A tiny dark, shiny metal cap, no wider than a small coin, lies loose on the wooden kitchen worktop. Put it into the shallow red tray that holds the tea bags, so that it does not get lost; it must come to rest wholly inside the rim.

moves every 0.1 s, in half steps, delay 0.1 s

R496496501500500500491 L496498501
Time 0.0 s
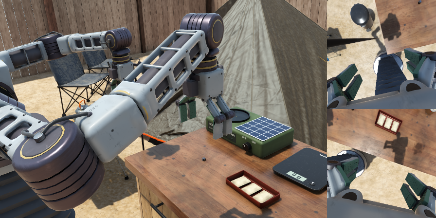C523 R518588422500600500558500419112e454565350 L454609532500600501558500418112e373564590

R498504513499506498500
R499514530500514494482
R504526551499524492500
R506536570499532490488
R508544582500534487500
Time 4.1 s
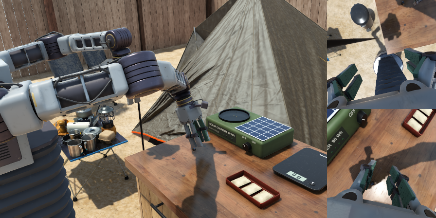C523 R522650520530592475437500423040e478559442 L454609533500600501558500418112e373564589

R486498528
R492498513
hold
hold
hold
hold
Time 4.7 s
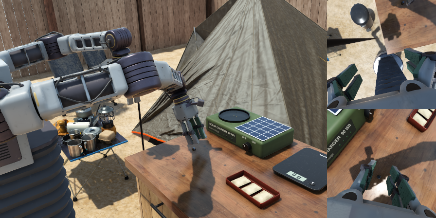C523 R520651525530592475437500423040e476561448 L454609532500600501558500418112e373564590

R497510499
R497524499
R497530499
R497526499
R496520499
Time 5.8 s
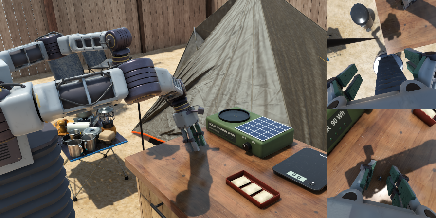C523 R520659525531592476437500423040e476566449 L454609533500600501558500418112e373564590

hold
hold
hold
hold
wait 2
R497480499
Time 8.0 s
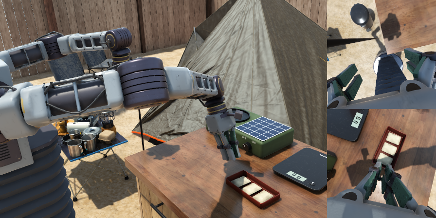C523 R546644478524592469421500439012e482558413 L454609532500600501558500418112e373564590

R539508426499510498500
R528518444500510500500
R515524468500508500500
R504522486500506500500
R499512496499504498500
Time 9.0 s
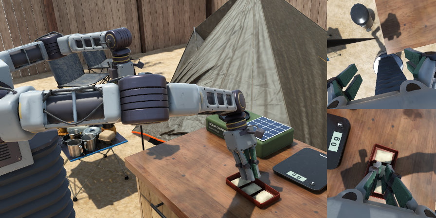C523 R556650460521592467415500448012e482563405 L454609532500600501558500418112e373564590

R497524505
R497526505
R499520503500500500500
R496514501
R496510499
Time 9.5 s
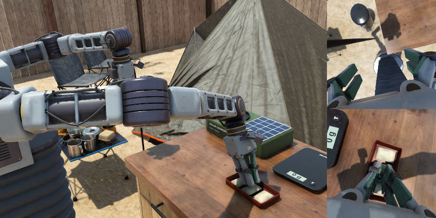C523 R557656460520592466415500448012e483565408 L454609532500600501558501418112e373564590

hold
hold
hold
R498496501500500500513
hold
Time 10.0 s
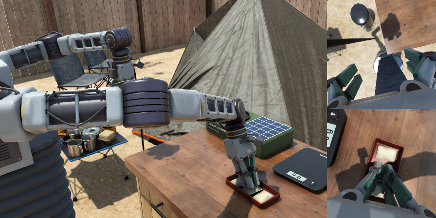C523 R556658460520592467415500448012e483566408 L454609532500600501558500418112e373564590

R496496499
hold
R496488499
R496474501
R497454503500500500529
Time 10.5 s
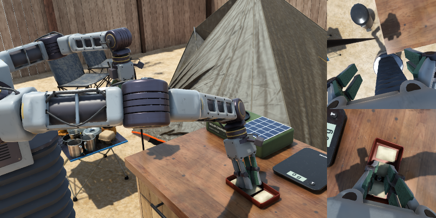C523 R556658460520592467415500448026e483566408 L454609532500600501558501418112e373564590

R494434506
R489420512500500500540
R487416517500500500540e499468509
R485424520500500500540e497470511
R487440517500500500537
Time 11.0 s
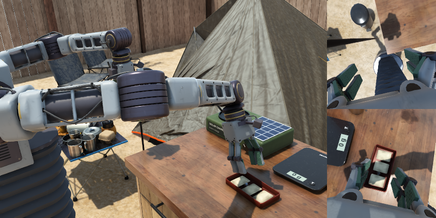C523 R555641463520592467415500447075e482559405 L454609532500600501558501418112e373564590

R489462512
hold
R496494501
hold
hold
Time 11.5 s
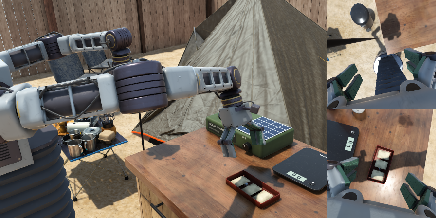C523 R554633465520592467415500447112e481556405 L454609532500600501558501418112e373564590

hold
hold
hold
hold
R496496499
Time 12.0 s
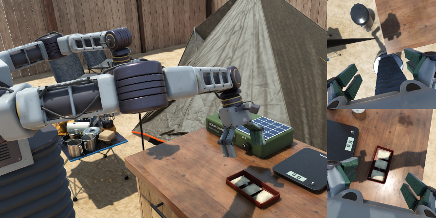C523 R553633465520592467415500447112e481556405 L454609532500600501558500418112e373564590

hold
hold
hold
hold
hold
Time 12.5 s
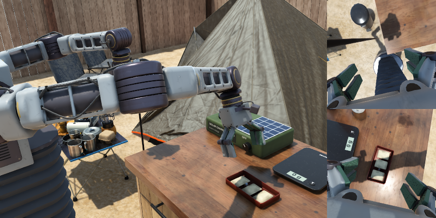C523 R553633465520592467415500447112e481556405 L454609532500600501558500418112e373564590

done
